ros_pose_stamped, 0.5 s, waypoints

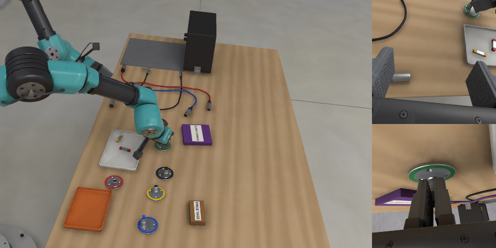R 807 -77 33, 34 46 -82, -80 59 0, 7. L 604 141 135, 80 -32 -51, -34 -94 5, 94. Camera 637 -1131 949, 18 77 -62, 98 -16 9
right_pose: {position: {x: 0.8070, y: -0.0766, z: 0.0326}, orientation: {x: -0.430, y: 0.851, z: 0.135, w: 0.268}}
right_gripper: {position: 0.0069}
left_pose: {position: {x: 0.6041, y: 0.1413, z: 0.1348}, orientation: {x: 0.857, y: -0.137, z: 0.485, w: 0.106}}
left_gripper: {position: 0.0940}

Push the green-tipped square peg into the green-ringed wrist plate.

right_pose: {position: {x: 0.8072, y: -0.0761, z: 0.0325}, orientation: {x: -0.430, y: 0.853, z: 0.135, w: 0.264}}
right_gripper: {position: 0.0199}
left_pose: {position: {x: 0.6042, y: 0.1414, z: 0.1347}, orientation: {x: 0.857, y: -0.137, z: 0.485, w: 0.106}}
